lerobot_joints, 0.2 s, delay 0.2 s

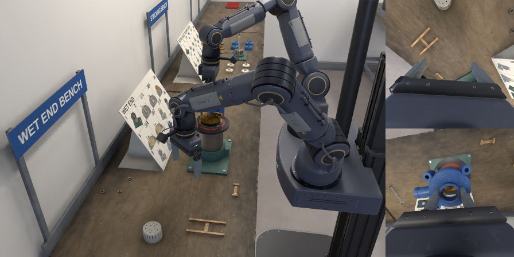R joints -11 25 19 93 -27 75 41, 443 -93 290, 0 0 -100, 4 100 0, 52. L joints 19 32 29 97 -40 63 -105, 480 225 182, 0 0 -100, 73 -68 0, 110. Torso joints 527. Base. Camera 269 1134 888, 17 -84 -52, -98 -18 -3
{"right_j1.pos": -10.8, "right_j2.pos": 25.3, "right_j3.pos": 19.0, "right_j4.pos": 92.7, "right_j5.pos": -26.6, "right_j6.pos": 74.8, "right_j7.pos": 40.9, "right_grip.pos": 47, "left_j1.pos": 18.6, "left_j2.pos": 32.0, "left_j3.pos": 28.6, "left_j4.pos": 97.2, "left_j5.pos": -39.8, "left_j6.pos": 62.9, "left_j7.pos": -105.3, "left_grip.pos": 100, "t1.pos": 527.2, "forward.pos": 0.0, "left.pos": 0.0, "turn_left.pos": 0.0}

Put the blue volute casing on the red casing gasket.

{"right_j1.pos": -10.8, "right_j2.pos": 26.5, "right_j3.pos": 20.6, "right_j4.pos": 92.0, "right_j5.pos": -27.2, "right_j6.pos": 75.4, "right_j7.pos": 44.3, "right_grip.pos": 36, "left_j1.pos": 18.7, "left_j2.pos": 32.0, "left_j3.pos": 28.6, "left_j4.pos": 97.3, "left_j5.pos": -39.8, "left_j6.pos": 62.8, "left_j7.pos": -105.3, "left_grip.pos": 100, "t1.pos": 527.5, "forward.pos": 0.1, "left.pos": -0.1, "turn_left.pos": 0.0}
